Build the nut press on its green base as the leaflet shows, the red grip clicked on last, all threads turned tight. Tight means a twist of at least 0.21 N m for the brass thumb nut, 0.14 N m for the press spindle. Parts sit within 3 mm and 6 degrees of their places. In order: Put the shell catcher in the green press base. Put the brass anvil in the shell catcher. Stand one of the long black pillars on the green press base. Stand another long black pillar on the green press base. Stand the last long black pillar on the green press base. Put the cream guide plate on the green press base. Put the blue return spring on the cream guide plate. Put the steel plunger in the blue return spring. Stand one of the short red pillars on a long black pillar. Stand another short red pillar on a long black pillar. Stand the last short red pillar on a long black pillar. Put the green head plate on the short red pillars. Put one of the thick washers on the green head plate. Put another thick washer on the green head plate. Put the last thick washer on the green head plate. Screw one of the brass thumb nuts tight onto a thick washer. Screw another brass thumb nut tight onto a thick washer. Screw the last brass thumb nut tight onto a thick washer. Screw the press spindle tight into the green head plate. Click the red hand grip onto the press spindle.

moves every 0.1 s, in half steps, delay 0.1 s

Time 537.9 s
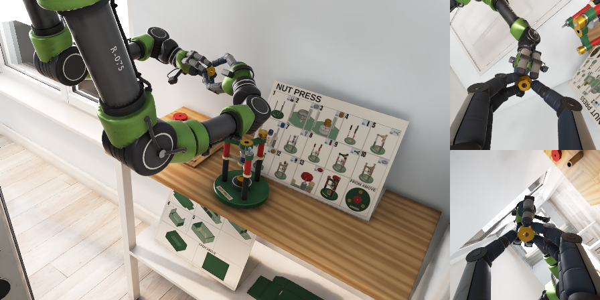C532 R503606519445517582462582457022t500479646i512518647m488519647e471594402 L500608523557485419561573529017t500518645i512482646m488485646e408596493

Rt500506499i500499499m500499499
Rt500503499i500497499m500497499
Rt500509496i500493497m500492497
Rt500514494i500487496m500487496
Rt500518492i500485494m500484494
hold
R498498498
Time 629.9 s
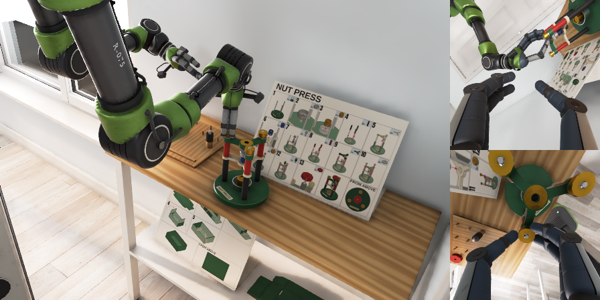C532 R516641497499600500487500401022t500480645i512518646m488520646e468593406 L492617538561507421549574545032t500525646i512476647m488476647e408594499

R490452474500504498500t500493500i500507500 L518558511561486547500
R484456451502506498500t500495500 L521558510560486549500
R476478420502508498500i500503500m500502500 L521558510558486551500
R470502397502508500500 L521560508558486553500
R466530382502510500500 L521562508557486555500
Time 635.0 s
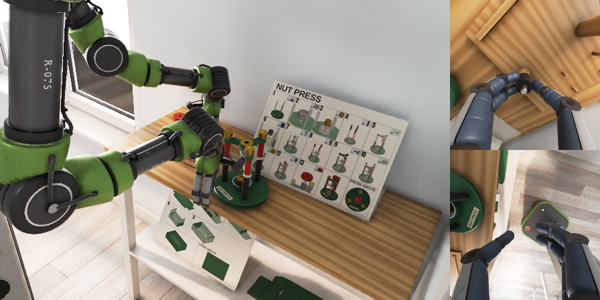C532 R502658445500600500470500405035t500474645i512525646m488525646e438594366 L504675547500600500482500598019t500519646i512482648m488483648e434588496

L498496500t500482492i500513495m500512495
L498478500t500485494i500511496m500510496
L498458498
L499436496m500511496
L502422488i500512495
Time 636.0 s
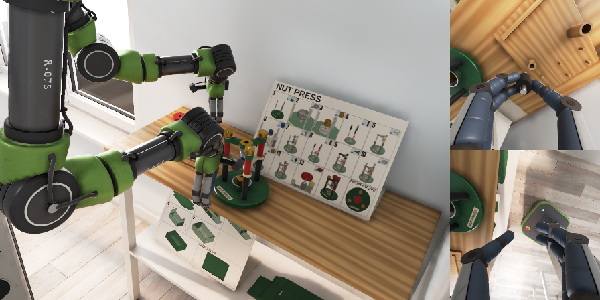C532 R502658445500600500470500405035t500474645i512525646m488525646e438594366 L507655540500600500483500598016t500517645i512483647m488484647e430591491

L543416394500506500500
L546420392
L546422390498504500500
L546424390498504500500
L546426388498506500500
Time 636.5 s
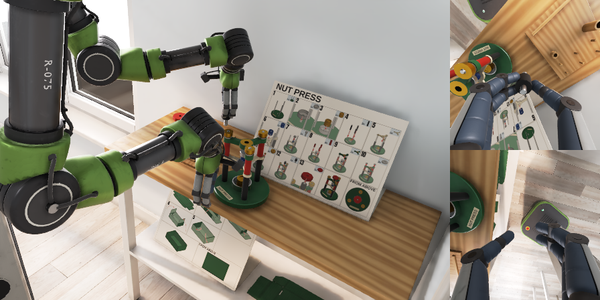C532 R502658445500600500470500405035t500474645i512525646m488525646e438594366 L516637519500600501486499599016t500517645i512483647m488484647e434590485

L548430389
L546440390500506502500
L540462403
L532486420500504500500
L521510449
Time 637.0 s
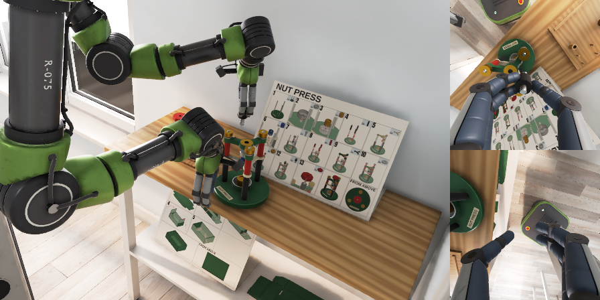C532 R502658445500600500470500405035t500474645i512525646m488525646e438594366 L527624495500600501489499599016t500517645i512483647m488484647e445585477

L509524473
L501520492
hold
hold
L498500500
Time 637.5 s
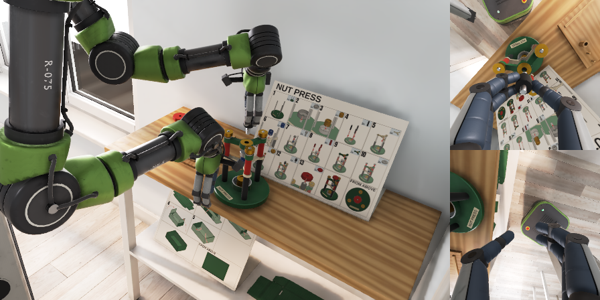C532 R502658445500600500470500405035t500474645i512525646m488525646e438594366 L529627490500600501490499600016t500517645i512483647m488484647e445584476

hold
hold
L498512500498504502500
L498524502496506501500
L498532502494508501500
L498532502
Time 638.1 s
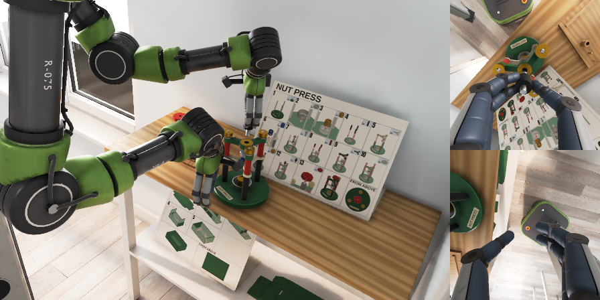C532 R502658445500600500470500405035t500474645i512525646m488525646e438594366 L529629490499600500492500600016t500517645i512483647m488484647e445584476

L498526502
L496520501
L496512499
hold
hold
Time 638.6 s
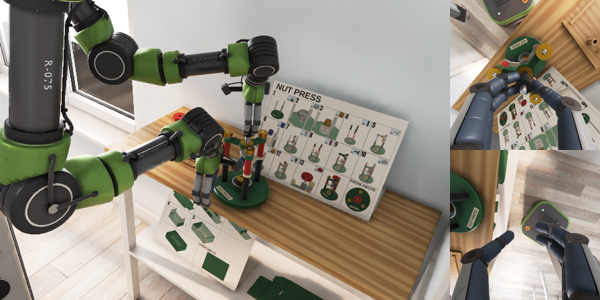C532 R502658445500600500470500405035t500474645i512525646m488525646e438594366 L529635490499600498494502600016t500517645i512483647m488484647e444585477

hold
hold
L498498502
hold
hold
L498498502
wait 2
L496506501
L496512501
L496514499
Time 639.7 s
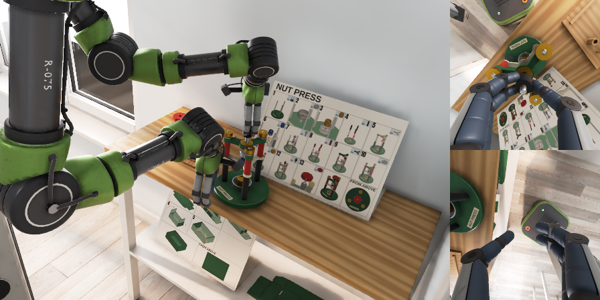C532 R502658445500600500470500405035t500474645i512525646m488525646e438594366 L529635490499600498494502600016t500517645i512483647m488484647e444585477

hold
hold
hold
L496502501502504500500
L496502499504514499500
L496502499504546499500
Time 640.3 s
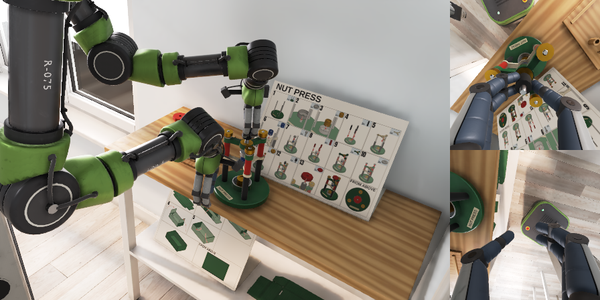C532 R502658445500600500470500405035t500474645i512525646m488525646e438594366 L529636490499600498494502600016t500517645i512483647m488484646e444585477

L496502499504580499500
L496502499502606498500
L496502501500616498500
L496502501500620498500
L496502501500620498500
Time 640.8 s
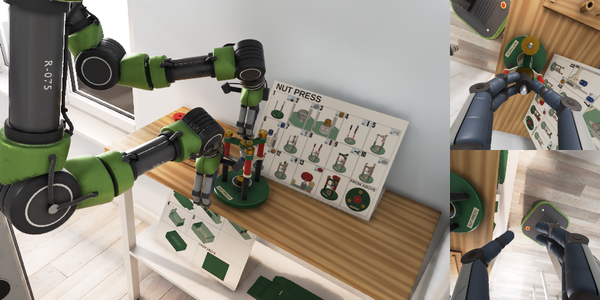C532 R502658445500600500470500405035t500474645i512525646m488525646e438594366 L529637490499600499545501589016t500517645i512483647m488484646e436589477

L496502499502620498500
L496500501500614498500
L498500502500582498500
L498500502500546498500
hold
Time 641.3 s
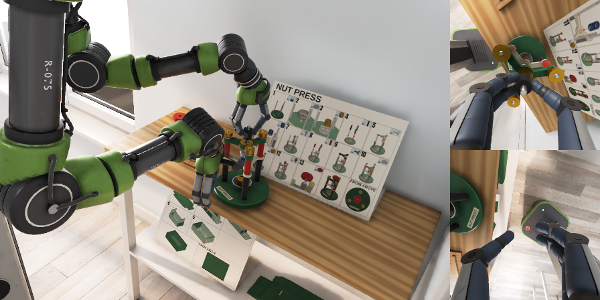C532 R503658445500600500470500405035t500474645i512525646m488525646e438594366 L530637490499600500595501530016t500517645i512483647m488484646e427592480

L497500504500506498500
hold
hold
hold
L497498504500494500500t500492497i500507498m500506498
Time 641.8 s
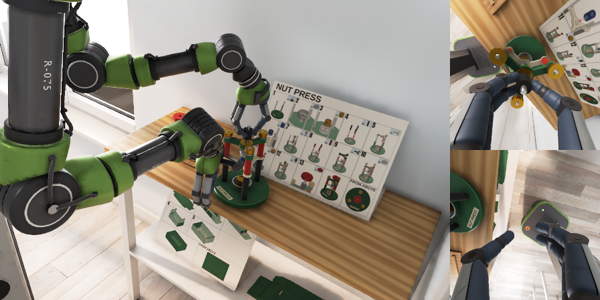C532 R502658445500600500470500405035t500474645i512525646m488525646e438594366 L530637490500600500597500523016t500517645i512483647m488484646e427593480

L495498503500484500500t500499500i500501500m500501500
L495498503500450500500t500501500i500498500m500499500
L495498503500414500500t500502500i500497500m500497500
L495498503500388500500t500502500
L498498502502376500500
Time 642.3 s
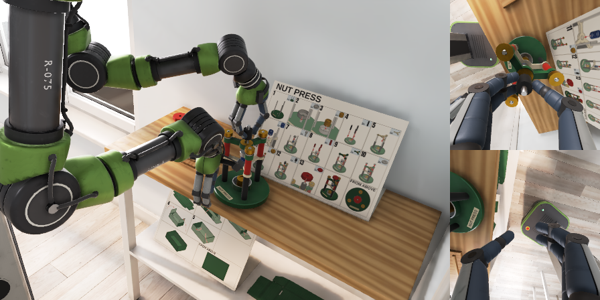C532 R502658445500600500470500405035t500474645i512525646m488525646e438594367 L529637490499600499586501551022t500520646i512481647m488482647e428592480

L498496500502374498500
L500496500502372498500
L500496500502372498500
L500498500502372500500
L498498500502372500500
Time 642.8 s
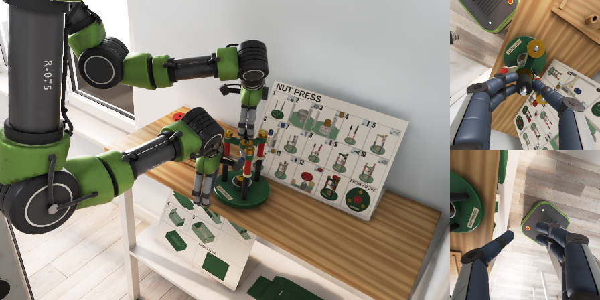C532 R502658445500600500470500405035t500474645i512525646m488525646e438594366 L529637490500600499513501599023t500521646i512480647m488480647e439588477

L496498501502380500500
L496496501502414500500m500499500
hold
L496498501500482500500
hold
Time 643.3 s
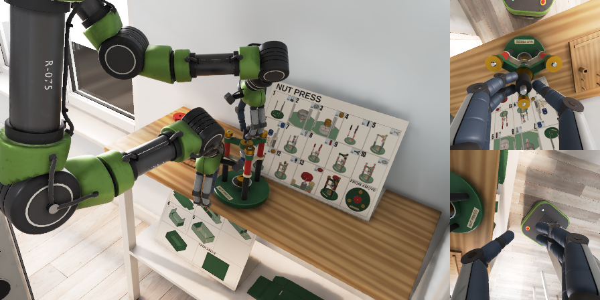C532 R503659445500600500470500405035t500474645i512525646m488525646e438594366 L529636490500600501451499587024t500521646i512480647m488480647e451581477

hold
hold
L498498500500502500500t500495500i500505500m500505500
L498498500500506500500
L498498500500508500500t500495500i500502500m500505500
L498500500500516500500t500497499i500503499m500502499
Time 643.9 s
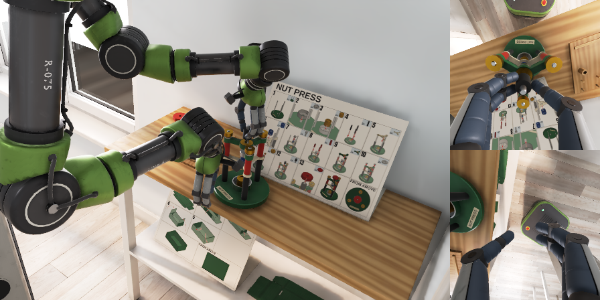C532 R503658445500600500470500405035t500474645i512525646m488525646e438594366 L529636490500600500451500587019t500518646i512482647m488482647e451581477

L498500500500548500500t500491496i500508497m500506497
L498500500500584500500t500485493i500513495m500511495
L498498500500612500500t500486494i500512496m500510496
L498498500500622500500t500486494m500510497
L498496500500626500500t500485494i500512496m500511497
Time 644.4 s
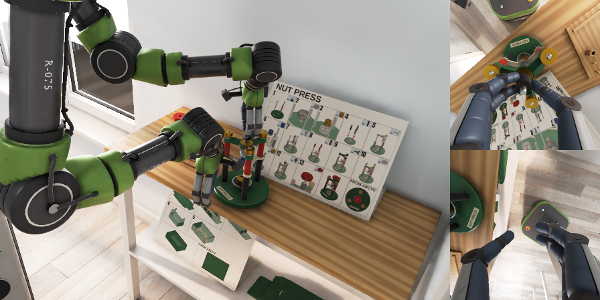C532 R503659445500600500470500405035t500474645i512525646m488525646e438594366 L529637490500600500487500599016t500517645i512483646m488483646e445585477

L498496500500628498500m500511496
L498496500500628498500
L498496500500628498500
L496496499500628498500
L498496500500620498500
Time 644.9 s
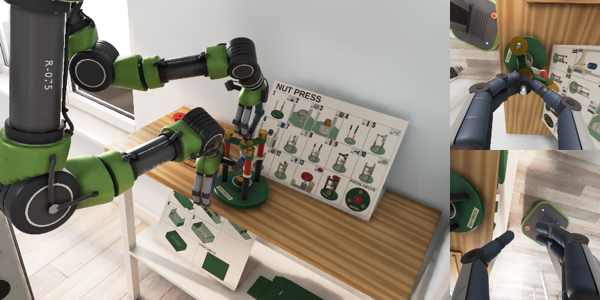C532 R503658445500600500470500405035t500474645i512525646m488525646e438594366 L529637490499600500570501572016t500517645i512483646m488484646e432591478

L496496499501588496500
hold
hold
hold
hold
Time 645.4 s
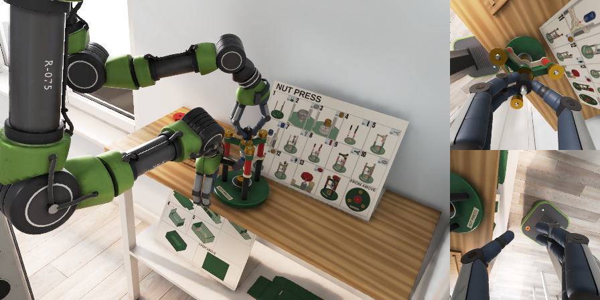C532 R503658445500600500470500405035t500474645i512525646m488525646e438594366 L530637490500600501597500523016t500517645i512484646m488484646e426593480

hold
L498496502498494500500t500492497i500506498m500505498
L496498501498482500500t500501500i500501500m500501500
L496498501500450500500t500502500i500498500m500499500
L496498501500414500500t500502500i500497500m500497500
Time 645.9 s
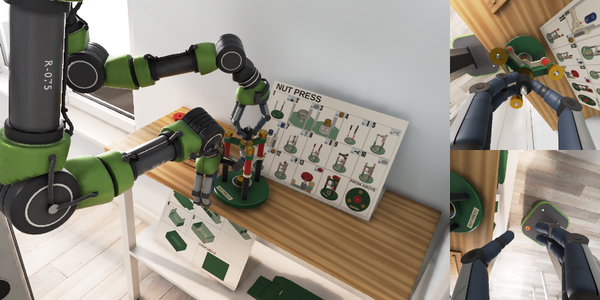C532 R502658445500600500470500405035t500474645i512525646m488525646e438594366 L529637490500600500596500528019t500519645i512483647m488483646e427593480

L498498502500388500500t500501500
L498498502500376500500
L498498502500374500500
L498498500502372500500
L498498500502372500500
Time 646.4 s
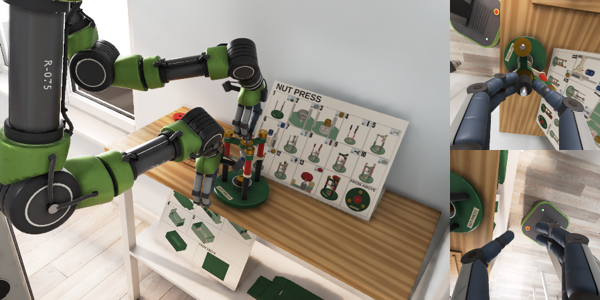C532 R502658445500600500470500405035t500474645i512525646m488525646e438594366 L529637490500600499548501588023t500521646i512480647m488480646e433590478

L498498500502372500500
L498498502502372500500t500501500
L498496502502380500500i500499500
L498496502502414500500
L496496501502452500500
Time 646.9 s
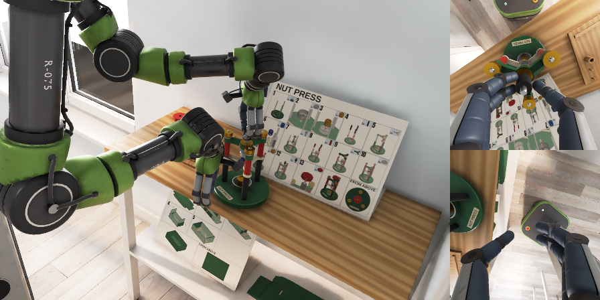C532 R503658445500600500470500405035t500474645i512525646m488525646e438594366 L529637490500600500462500592024t500521646i512480647m488480646e448583477

hold
L496498499
hold
hold
L498500500498502500500t500495500i500505500m500504500
L498498500498504500500
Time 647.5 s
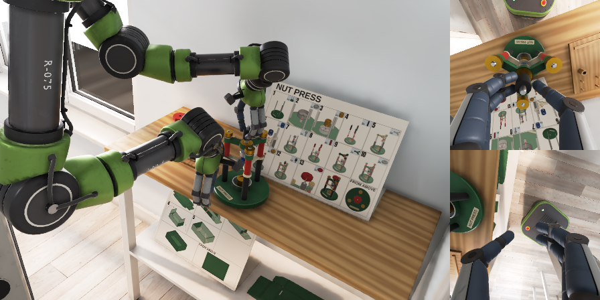C532 R502658445500600500470500405035t500474645i512525646m488525646e438594366 L529637490500600501450499586025t500521646i512479647m488480646e451581477

L498498500500508500500t500495500i500505500m500504500
L498498502500516500500t500497499i500502499m500501499
L498500502500548500500t500492496i500507497m500506498
L500500500500584500500t500486493i500511495m500510496
L500498500500612500500t500484493i500513495m500512496
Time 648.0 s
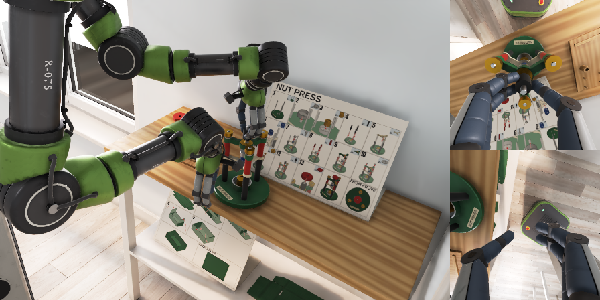C532 R503658445500600500470500405035t500474645i512525646m488525646e438594366 L529637490500600500464500593018t500517645i512483647m488482646e448583477

L498496500500624498500t500485494i500512496
L498496500500626498500
L498496500500626498500
L498496500500626498500
L498496500500628498500
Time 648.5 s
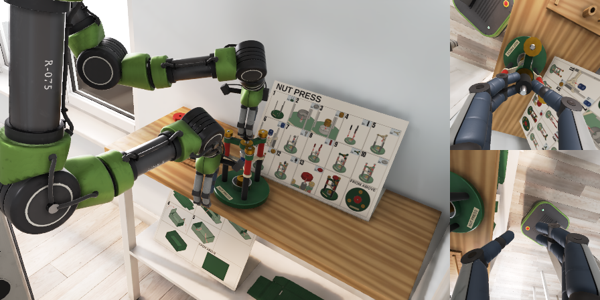C532 R503658445500600500470500405035t500474645i512525646m488525646e438594366 L529637490499600499540501592016t500517645i512484646m488483646e436589477

L498496500500628498500
L498496500500620498500
L498496500501586496500
L496494499501548496500
hold
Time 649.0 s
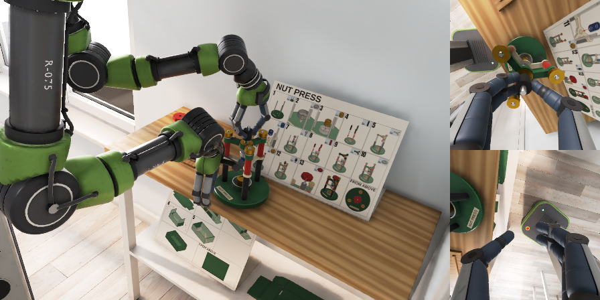C532 R503658445500600500470500405035t500474645i512525646m488525646e438594366 L530637490500600501596500527016t500517645i512484646m488483646e427593480

hold
hold
hold
L498496502498494500500t500492497i500505498m500505498
L496498501498482500500t500499500i500501500m500501500
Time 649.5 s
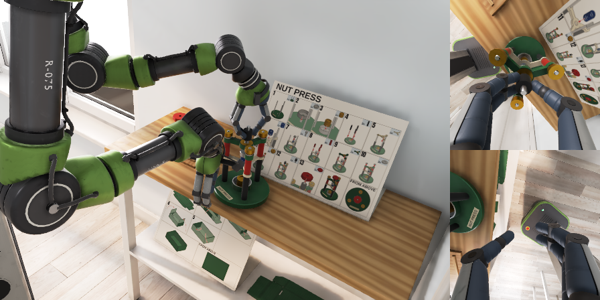C532 R503659445500600500470500405035t500474645i512525646m488525646e438594366 L530637490500600501597499523017t500517645i512484646m488483646e426593480

L496498501498448502500t500502500i500498500m500499500
L496498501500414502500t500502500i500498500m500498500
L496498501500388500500
L498500500502378500500
L498498500502374498500
